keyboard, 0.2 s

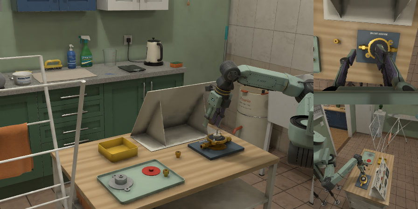R 247 537 1403, -20 96 21, 79 3 61, 53. Base. Camera 681, 1 31 95, 100 -3 0

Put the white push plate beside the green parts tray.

> d27 f14 w22 k1 e3 l2
